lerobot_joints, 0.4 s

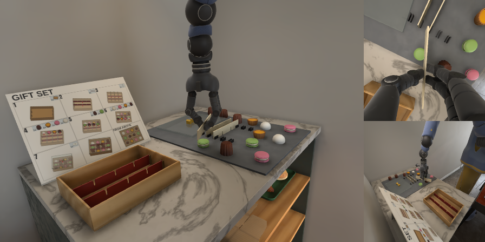R joints 5 138 -86 122 -9 16 -58, 91 -822 972, -2 0 -100, -85 52 2, 0, tips 0 -10 176, 15 9 178, -15 9 177. Torso joints 727. Base. Camera 308 -107 1225, -18 -94 -30, -98 21 -6
{"j1.pos": 4.9, "j2.pos": 138.2, "j3.pos": -86.3, "j4.pos": 122.1, "j5.pos": -8.8, "j6.pos": 16.1, "j7.pos": -58.2, "grip.pos": 0, "thumb_x.pos": 0.0, "thumb_y.pos": -10.1, "thumb_z.pos": 175.5, "index_x.pos": 15.2, "index_y.pos": 9.0, "index_z.pos": 177.5, "middle_x.pos": -15.2, "middle_y.pos": 9.2, "middle_z.pos": 177.1, "t1.pos": 727.3, "forward.pos": 0.0, "left.pos": 0.0, "turn_left.pos": 0.0}

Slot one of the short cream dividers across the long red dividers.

{"j1.pos": -1.1, "j2.pos": 138.5, "j3.pos": -72.5, "j4.pos": 125.6, "j5.pos": -12.5, "j6.pos": 14.0, "j7.pos": -67.9, "grip.pos": 0, "thumb_x.pos": 0.0, "thumb_y.pos": 11.9, "thumb_z.pos": 163.0, "index_x.pos": 15.2, "index_y.pos": -9.8, "index_z.pos": 168.7, "middle_x.pos": -15.2, "middle_y.pos": -7.6, "middle_z.pos": 169.0, "t1.pos": 727.3, "forward.pos": 0.0, "left.pos": 0.0, "turn_left.pos": 0.0}
